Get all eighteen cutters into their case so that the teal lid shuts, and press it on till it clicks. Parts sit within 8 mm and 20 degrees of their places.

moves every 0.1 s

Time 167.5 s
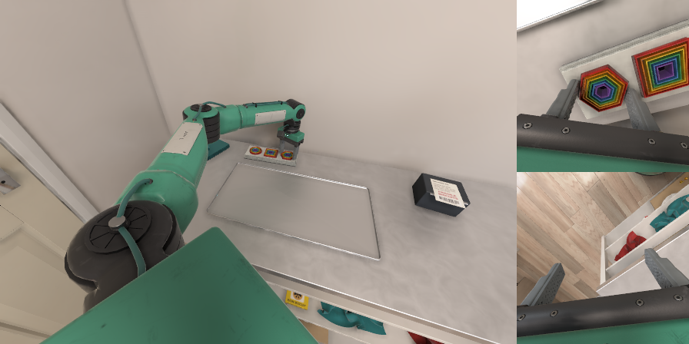C541 R644574210499600500434499575110e621543123 L535631431500600500430500571064e458565379 E548541

L499487499
L497481500500497500500
L492482500500493500500e495490500
L481486501500489500500
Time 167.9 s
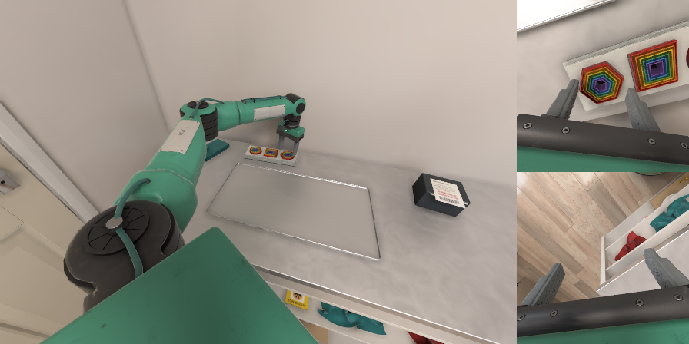C541 R644573210499600500434499575110e621543123 L534625431500600500427500568064e457562379 E548541

L467489504500484500500
L458493504500482499500
L456497504500482500500
L456499504500482500500
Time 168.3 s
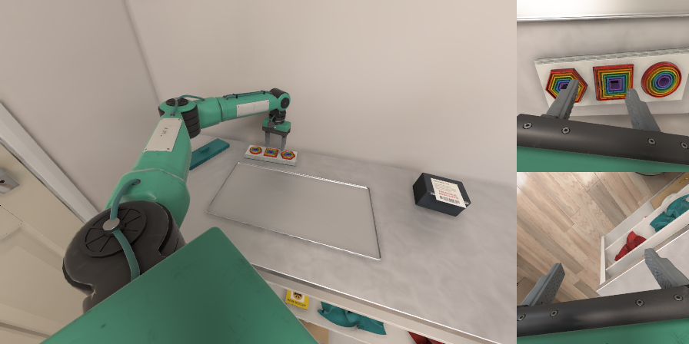C541 R644573210499600500434499575110e621543123 L518621433500600500412500547064e443560377 E548541

L457499504500482500500
L457499504500482500500
L457499504500482500500
L456499503500482500500e472497491
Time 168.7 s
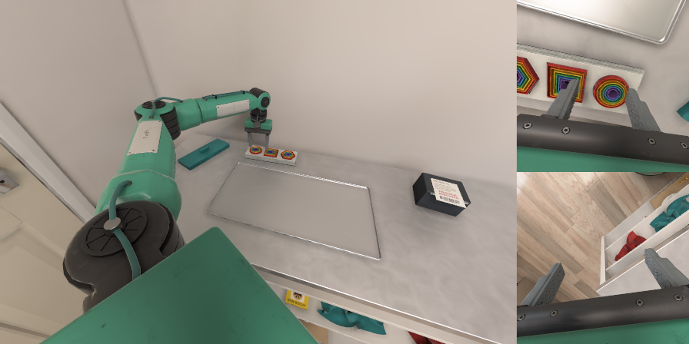C541 R644573210499600500434499575110e621543123 L499621436500600500402500521064e429561374 E548541

L456499503500482500500
L457499504500482500500
L457500504499482500500
L457499504500482500500
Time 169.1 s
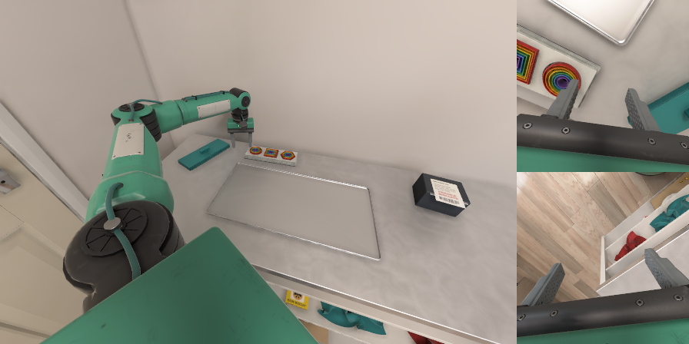C541 R644574210499600500434499575110e621543123 L480622438501600500400501493064e417561369 E548541

L457499503500482501500
L457499503500482501500
L457499504500482500500
L457499504500482500500
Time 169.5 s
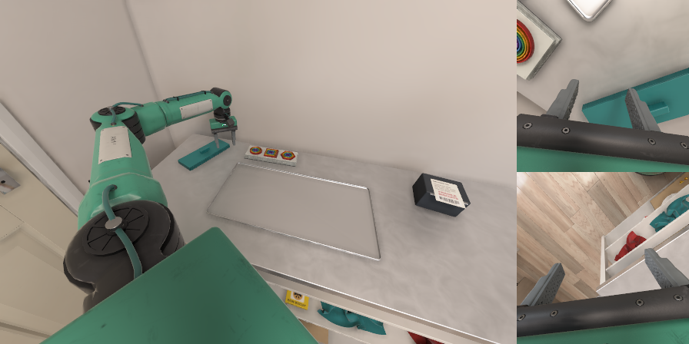C541 R644574210499600500434499575110e621543123 L461622440500600500406500466064e407561363 E548541

L458499503500482500500
L461500503500482500500
L466500502500482500500
L472501502500482501500
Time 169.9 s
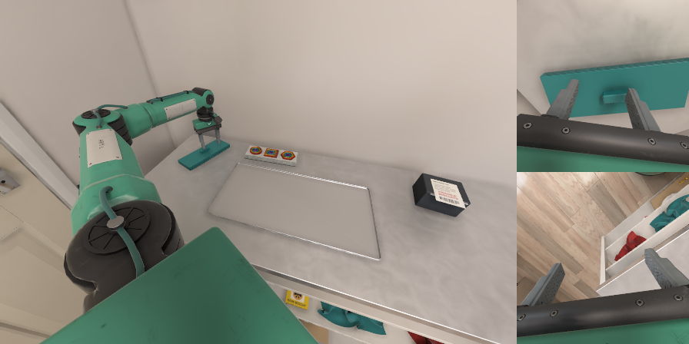C541 R644574210499600500434499575110e621543123 L444622442501600499419500441064e401561359 E548541

L478503501501482501500
L486504500501484500500
L493504500500489500500
L498503500500494500500
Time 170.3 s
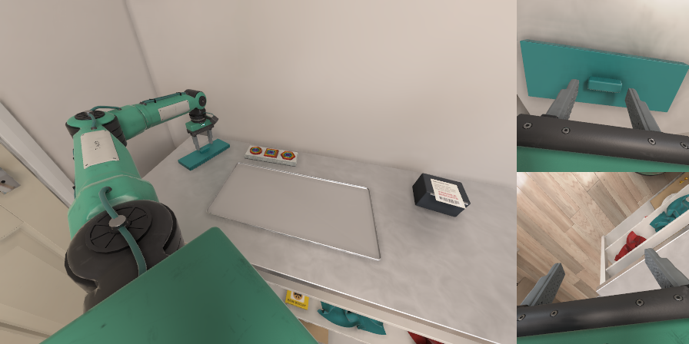C541 R644574210499600500434499575110e622543124 L437624442500600500435500424064e399561358 E548541

L500501499
hold
hold
hold
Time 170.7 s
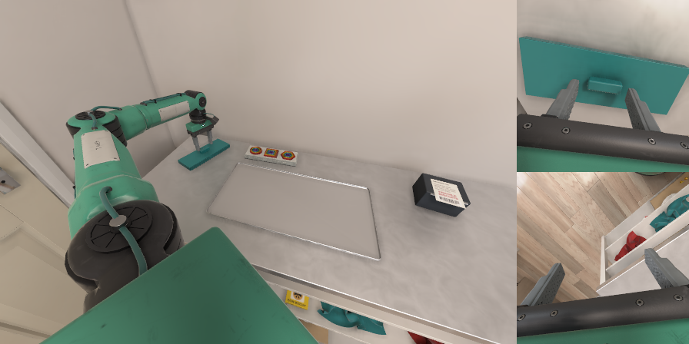C541 R644574210499600500434499575110e621543124 L437625442500600500436500423064e399561358 E548541

L498500498
L497502498
L498503498
L499503498
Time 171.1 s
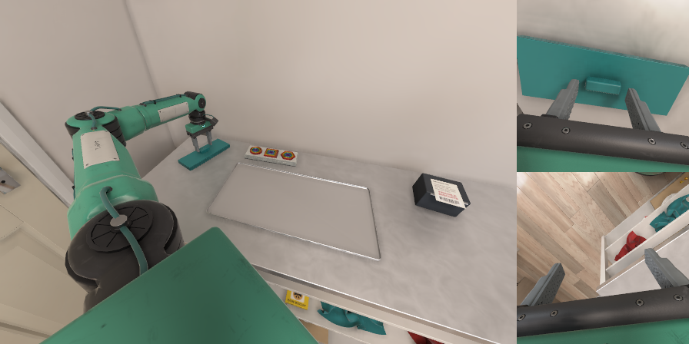C541 R644574210499600500434499575110e621543123 L437626442500600500436500423064e399561357 E548541

L499506498
L499509499
L500509499
L500508499
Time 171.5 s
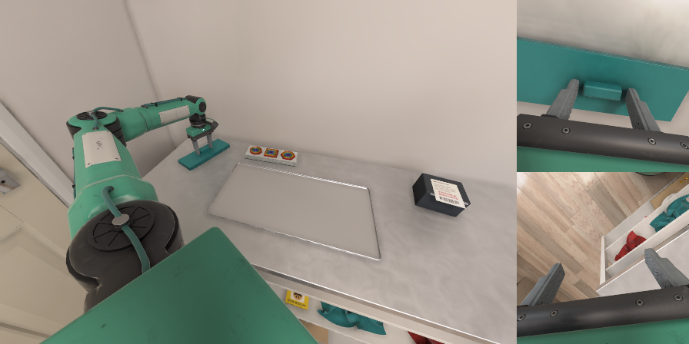C541 R644574210499600500434499575110e621543123 L436631442500600500436500423064e399561357 E548541

L500505499
L500502499
hold
hold
L500500499500500500477
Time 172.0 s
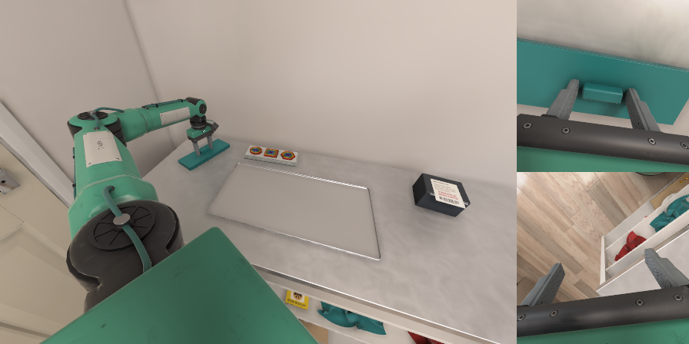C541 R644574210499600500434499575110e621543124 L437632442500600500436500423064e399561358 E548541

hold
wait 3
L499499499500500500492
hold
hold
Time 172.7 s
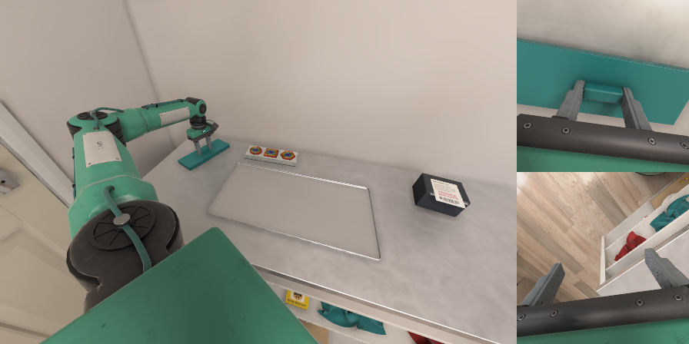C541 R644574210499600500434499575110e621543124 L436632442500600500436501423049e399561357 E548541

L500486499
L500473499500501500500
L502473499500504500500
L508481499500508500500
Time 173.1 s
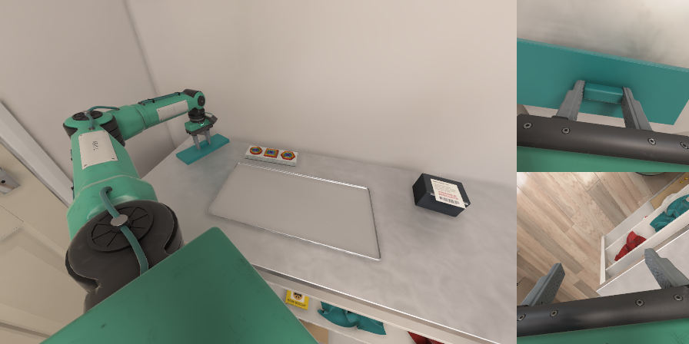C541 R644573210500600500434500575110e621543124 L437623442500600500433500426049e398560357 E548541

L525484499500513500500
L541485499500516500500
L549490499500517500500
Re500498501 L552495498500517500500e525497517
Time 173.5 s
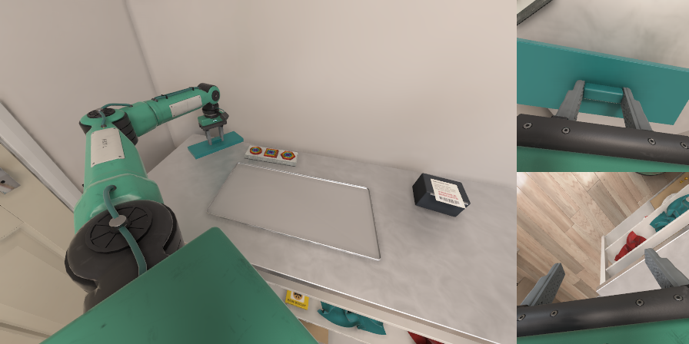C541 R644574210499600500434500575110e621543123 L455619442500600500417500444049e404561361 E548541

L552497498500516500500
L551497499500516500500
L551499498500517500500
L552499498500517499500
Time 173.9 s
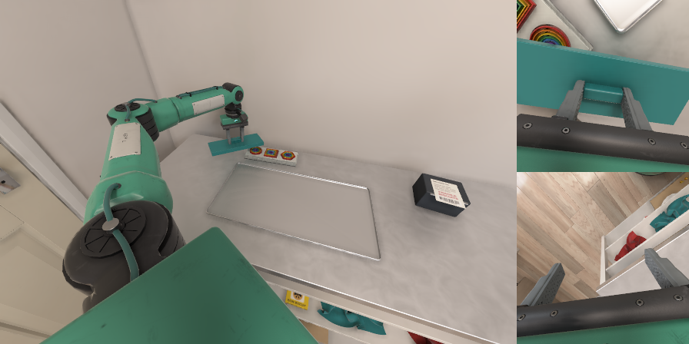C541 R644574210499600500434500575110e621543123 L478618441500600500406500467049e417560368 E548541

L552499498500516499500
L551499498500516500500
L550498498501517500500
L548498499501517500500e537498512
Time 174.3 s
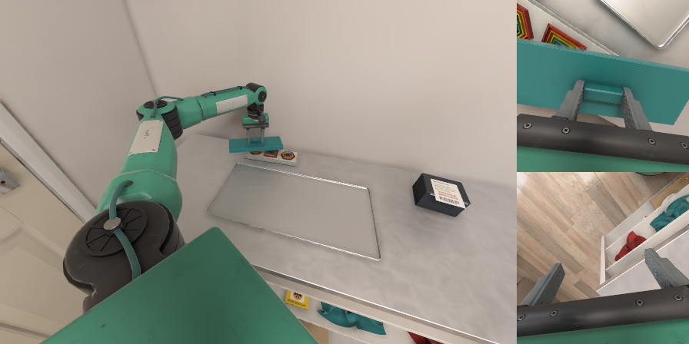C541 R644574210499600500434499575110e621543123 L501618440500600500400500492049e432561375 E548541

L542499499500516500500e536498510
L536500498500516499500e532500508
L528502498500517499500e525501505
L520503499500516500500
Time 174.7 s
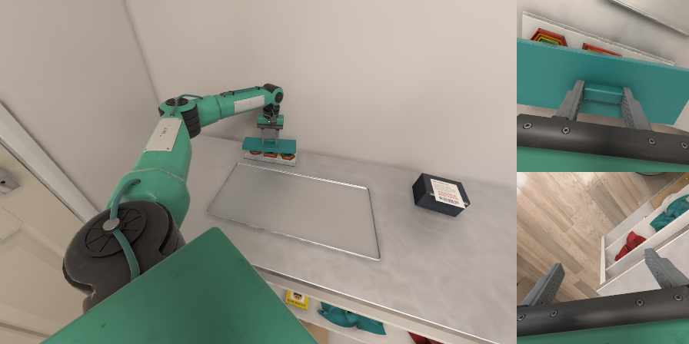C541 R644574210499600500434499575110e621543123 L515619440500600499402500517049e444560378 E548541

L511504499501512500500
L504504499501507500500
L500502499500503500500
hold
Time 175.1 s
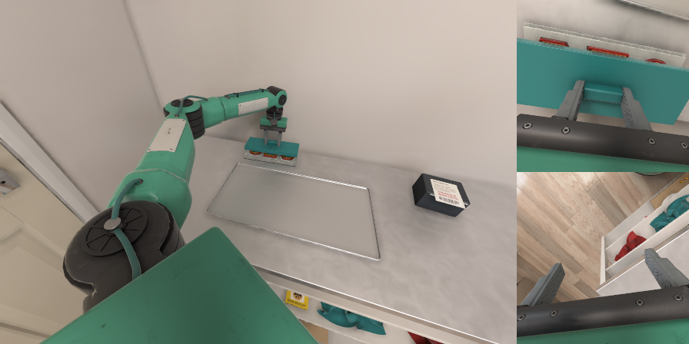C541 R644574210499600500434499575110e621543123 L518621440500600500404500526049e447561378 E548541

hold
hold
L499499498
L499501497
L499502496
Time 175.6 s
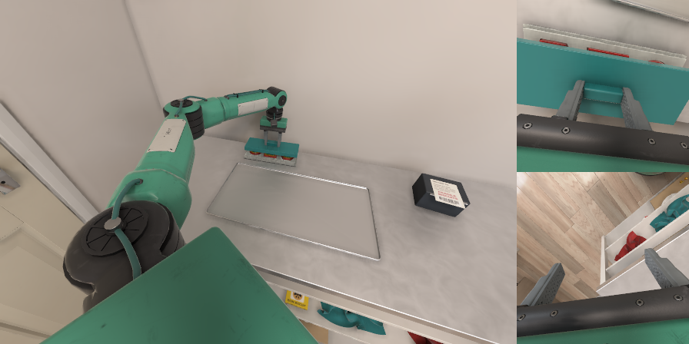C541 R644574210499600500434499575110e621543123 L517622439500600500404500526049e447561378 E548541

L498502495500501499500
L498502494
L498502494
L499502495
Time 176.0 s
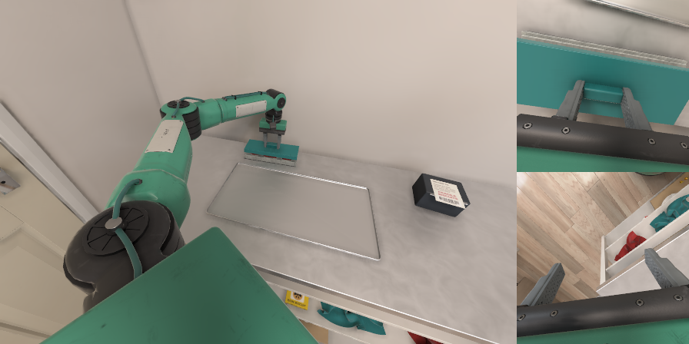C541 R644574210499600500434499575110e621543123 L517623437501600500404501527049e445562378 E548541

L499502495501500500500
L498503496
L498503498
L500503499
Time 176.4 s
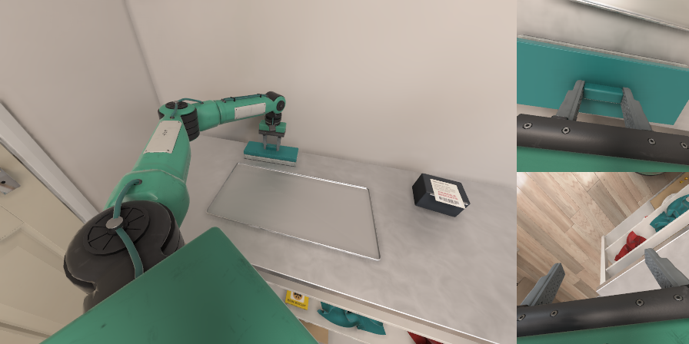C541 R644574210499600500434499575110e621543123 L517625436501600501404500527049e443562377 E548541

L501504499
L500504499
L499504499
L499504499
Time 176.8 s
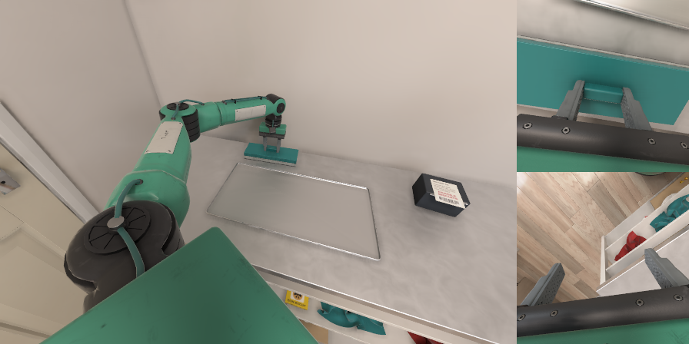C541 R644574210499600500434499575110e621543123 L517628436501600501404500527049e444563378 E548541

L499504499
L500502500
L500499499
hold
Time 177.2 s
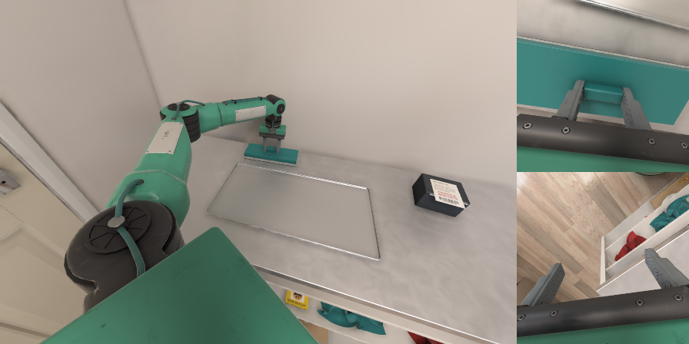C541 R644574210499600500434499575110e621543123 L517628436501600501404500527049e444564378 E548541

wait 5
L500501499
L500503499
L500506499
L500507499
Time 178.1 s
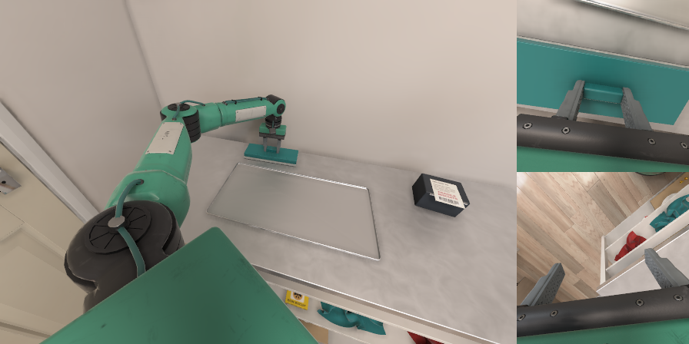C541 R644574210499600500434499575110e621543124 L517628437501600501404500527049e444564378 E548541

L500509500
L499511500
L499513500
L499514500
